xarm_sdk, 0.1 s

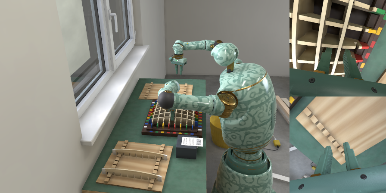R 589 -347 181, 0 0 -100, 98 -18 0, 25. L 454 144 86, 0 -1 -100, -26 97 -1, 25. Base. Camera -97 1543 1001, 42 -79 -45, -90 -44 -6
right.set_servo_cartesian([589.3, -346.7, 180.9, -179.7, -0.2, 79.4])
right.set_gripper_position(192)
left.set_servo_cartesian([454.2, 143.5, 86.0, -179.6, -0.2, -164.8])
left.set_gripper_position(193)
base.move(0.0, 0.0, 0.0)

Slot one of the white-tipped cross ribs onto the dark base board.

right.set_servo_cartesian([589.0, -346.7, 181.1, -179.7, -0.2, 79.4])
left.set_servo_cartesian([455.6, 147.8, 125.9, -179.6, -0.2, -164.8])
base.move(0.0, 0.1, 0.0)
